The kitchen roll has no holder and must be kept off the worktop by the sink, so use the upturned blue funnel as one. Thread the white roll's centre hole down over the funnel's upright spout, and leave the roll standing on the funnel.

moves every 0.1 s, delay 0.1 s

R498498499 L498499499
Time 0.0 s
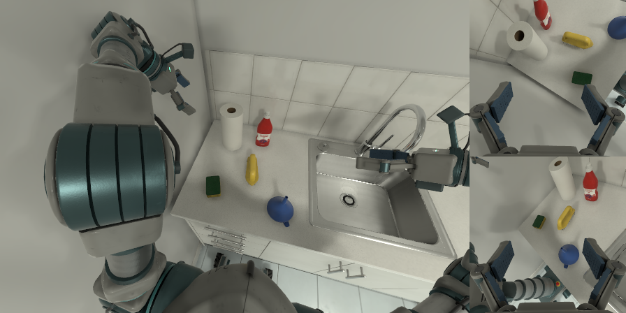C553 R578583316434552554575539554096e640622255 L468579370542584534525525407096e474537276

L502502503499499500500e506504508
L507507510499497499500e514509515
L515514520498495498500e523517525
L522520529496493498464e525522533
R499499500 L527525535495491497500
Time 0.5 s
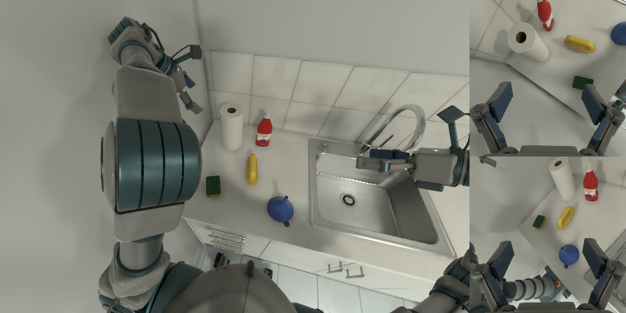C553 R578583316434552554575539554096e640622256 L475585378541585533532521408089e482543286

L528526536496491497500
L527527535496491497500
L526527533496490497500
L526529534496490496500
L526531534496490496500
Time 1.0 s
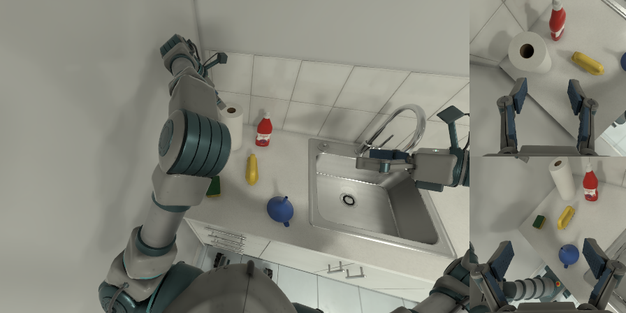C553 R578583316434552554575539554096e640622255 L489599395539586532547511412060e486552298

L525532533496490497500
L523533530496491497500
L519533525497492497500
L515531520498493497500
L509525513499495498500
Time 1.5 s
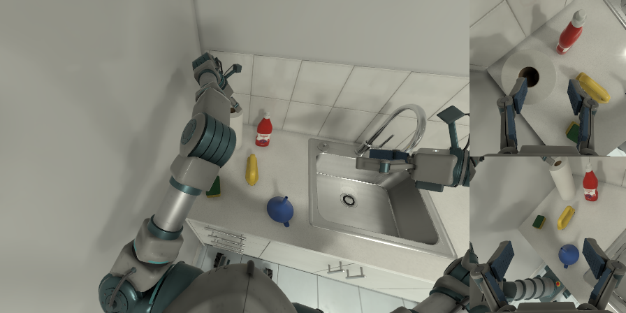C553 R577583316434552554575539554096e640622255 L501617411539587531560501420060e488567313

L504520506
L500512502
hold
hold
hold
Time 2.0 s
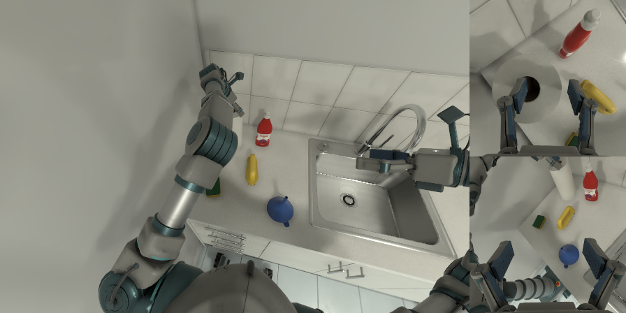C553 R577583316434552554575539554096e640622255 L504625414539587531563500422060e489572317

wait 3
L497498498
hold
L497498498
L498498498
hold
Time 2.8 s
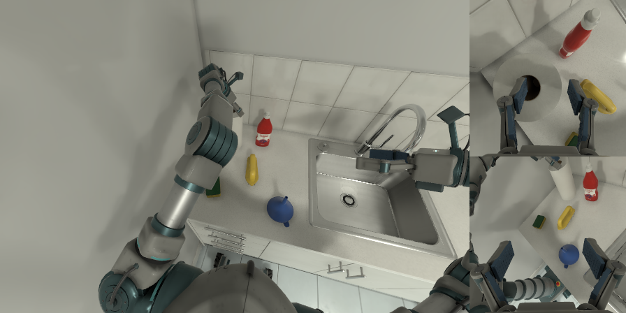C553 R577583316434552554575539554096e640622255 L503625414539587531563500422060e489572317

hold
L499500498
L499502498500500499500
L500503497
L500503497
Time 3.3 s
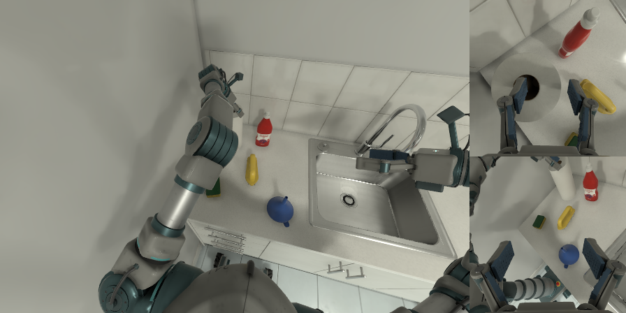C553 R577583316434552554575539554096e640622255 L503625414539586531563500422060e489572317

L499503497
L499503498
L499503499
L499504499
L498504499
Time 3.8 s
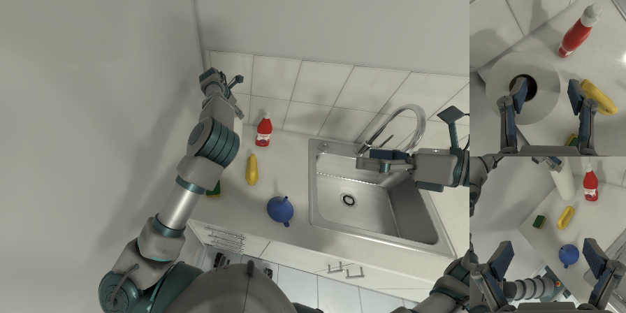C553 R577583316434552554575539554096e640622255 L504628413539586531563500422060e490572316

L499503498
L499503498
L499503499
L498502499
hold
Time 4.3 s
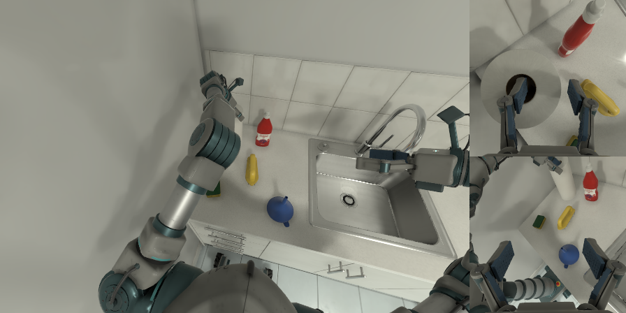C553 R577583316434552554575539554096e640622255 L504630413539586531563500422060e490573317

hold
L499498499500500500460
L499499499500500500460
L498499499500500500460
L498499499500500500460
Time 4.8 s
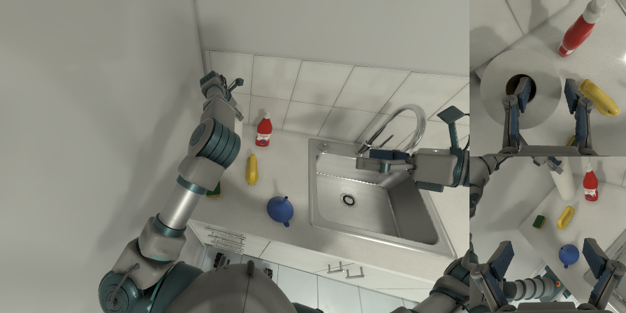C553 R577583316434552554575539554096e640622255 L504631413539586531563500422040e490573317

L498498499500500500490
L499498498500500500490
L499498498500500500490
hold
L498498499
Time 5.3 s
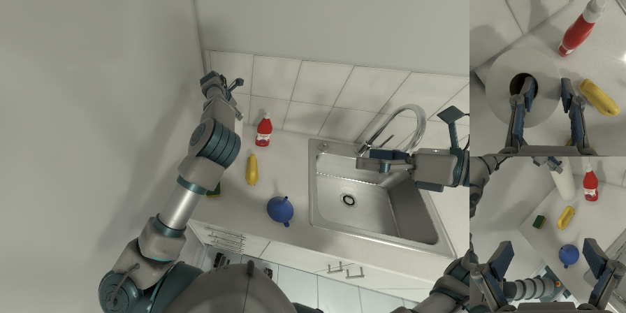C553 R577583316434552554575539554096e640622255 L504631413539587531563500422037e490573316

hold
L498499499500500500490
hold
hold
L498489499
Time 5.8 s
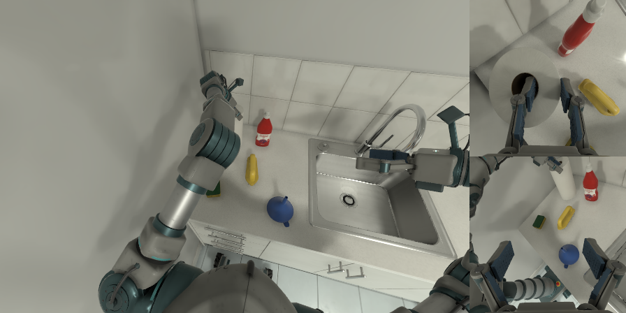C553 R577583316434552554575539554096e640622255 L504631413539587531563499422035e490573317

L498477499
L498461499
L498451498e488490500
L498445499501499500490e485490502
L497446500
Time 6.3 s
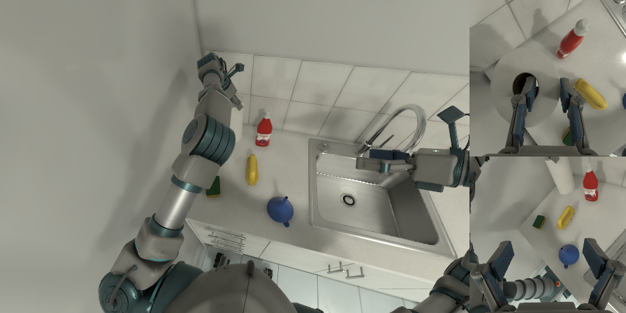C553 R577583316434552554575539554096e640622255 L504611413538587531563500422034e486568316

L493454501501499499500
L487463503501498500500e485504511
L484476504
L485488504500499500500
L489495502
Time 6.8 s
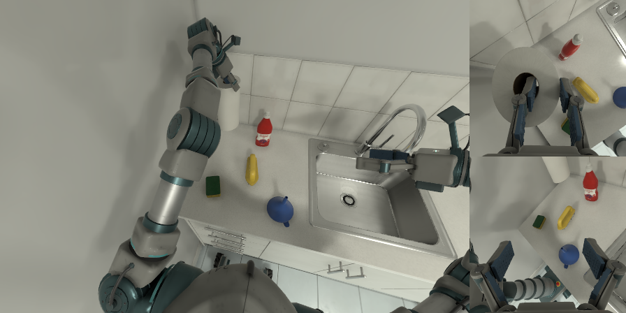C553 R577583316434552554575539554096e640622255 L499594415537587532565500424033e480568319

hold
hold
hold
hold
hold
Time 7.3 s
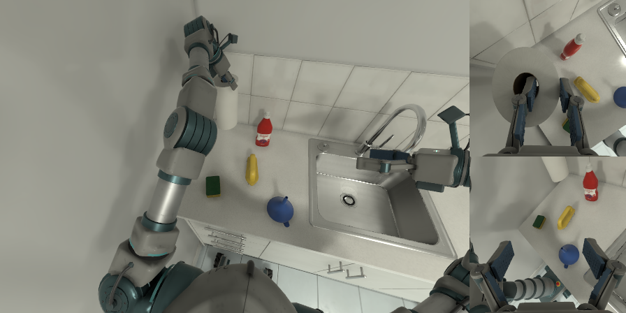C553 R578583316434552554575540554096e640622255 L498594415537587532565500424033e478568320

B497497500
B492491500
B485483500
B479476500
B473470500
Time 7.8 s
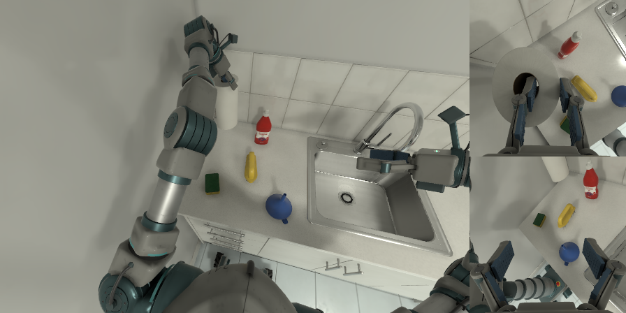C553 R578583315434553553575539553096e642622254 L498595414538587531565499424033e480567319

B469465500
L504497496501500501500 B465460500
B461456500
B457453500
B454451500
